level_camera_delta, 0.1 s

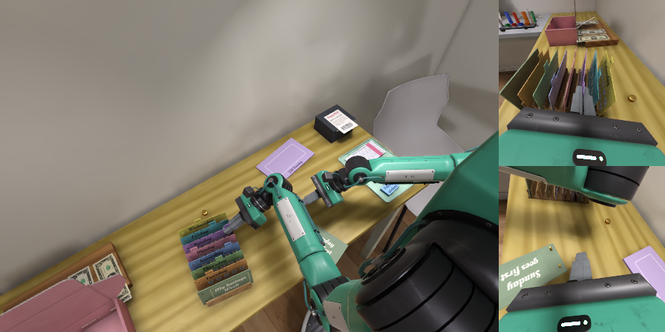R 122 910 528, -76 64 -14, -41 -29 87, 0. L -125 894 433, -78 45 -43, -39 19 90, 1. Base. Camera 983, -5 80 60, 100 6 0

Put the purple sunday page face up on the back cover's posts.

R500500500 L500496501500500500499 B500500500
